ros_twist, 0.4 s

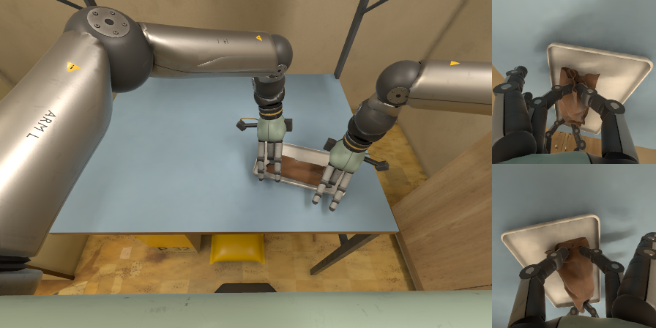R 462 -246 29, 0 10 -100, -92 40 4, 16, tips 0 -18 145, 23 101 131, 0 16 147, -23 103 129. L 518 -91 41, -26 -14 -95, 93 -28 -22, 0, tips 0 11 143, 23 -78 145, 0 -6 144, -23 -77 145. Base. Camera 128 -3 576, 57 0 -82, -1 -100 0

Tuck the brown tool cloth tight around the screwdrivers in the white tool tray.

right_twist: {linear: {x: -0.001, y: 0.003, z: -0.012}, angular: {x: 0.00, y: 0.00, z: 0.00}}
right_gripper: {position: 0.017}
right_thumb: {thumb_x: 0.000, thumb_y: 0.000, thumb_z: 0.000}
right_index: {index_x: 0.000, index_y: 0.000, index_z: 0.000}
right_middle: {middle_x: 0.000, middle_y: 0.000, middle_z: 0.000}
right_ring: {ring_x: 0.000, ring_y: 0.000, ring_z: 0.000}
left_twist: {linear: {x: 0.000, y: 0.000, z: 0.000}, angular: {x: 0.00, y: 0.00, z: 0.00}}
left_gripper: {position: 0.000}
left_thumb: {thumb_x: 0.000, thumb_y: 0.000, thumb_z: 0.000}
left_index: {index_x: 0.000, index_y: 0.000, index_z: 0.000}
left_middle: {middle_x: 0.000, middle_y: 0.000, middle_z: 0.000}
left_ring: {ring_x: 0.000, ring_y: 0.000, ring_z: 0.000}
cmd_vel: {linear: {x: 0.000, y: 0.000}, angular: {z: 0.000}}
